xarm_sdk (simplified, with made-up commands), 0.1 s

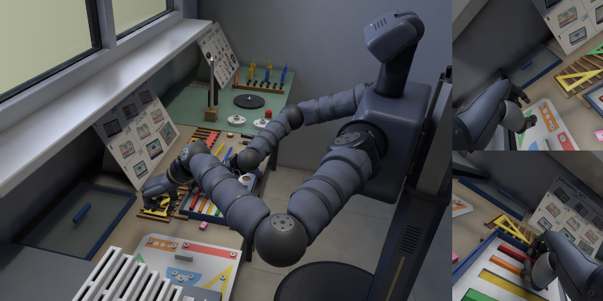R 530 198 16, 27 19 -94, 92 23 31, 2, tips 17 34 106, 19 57 108, 6 45 65, -10 42 58, -22 42 53. L 500 420 132, 0 0 -100, -96 -27 0, 16, tips 15 -25 124, 15 -69 125, 6 -43 74, -10 -40 66, -21 -39 59. Base. Camera -28 1054 816, 40 -75 -52, -87 -49 3
right.set_servo_cartesian([530.4, 198.2, 15.9, 161.7, -6.4, 106.0])
right.set_gripper_position(14)
right.move_thumb(17.3, 34.2, 105.6)
right.move_index(18.6, 56.8, 108.4)
right.move_middle(6.5, 44.6, 64.8)
right.move_ring(-9.7, 41.7, 57.8)
right.move_little(-21.9, 41.5, 52.5)
left.set_servo_cartesian([499.9, 419.7, 131.6, 179.9, 0.0, -74.5])
left.set_gripper_position(141)
left.move_thumb(15.3, -25.2, 124.2)
left.move_index(15.4, -68.9, 125.4)
left.move_middle(6.1, -43.5, 74.3)
left.move_ring(-9.5, -40.1, 66.1)
left.move_little(-20.8, -38.8, 59.5)
base.move(0.0, 0.0, 0.0)

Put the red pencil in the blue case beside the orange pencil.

right.set_servo_cartesian([530.6, 198.2, 14.4, 161.7, -6.4, 106.0])
right.set_gripper_position(77)
right.move_thumb(17.2, 28.5, 106.7)
right.move_index(17.6, 62.9, 108.4)
right.move_middle(6.5, 44.2, 65.8)
right.move_ring(-9.8, 41.2, 58.0)
right.move_little(-21.3, 40.7, 53.2)
left.set_servo_cartesian([500.0, 419.7, 131.3, 179.9, 0.0, -74.5])
left.set_gripper_position(137)
left.move_thumb(15.0, -24.9, 123.9)
left.move_index(15.2, -68.5, 125.0)
left.move_middle(5.7, -43.7, 73.8)
left.move_little(-21.0, -39.2, 59.5)
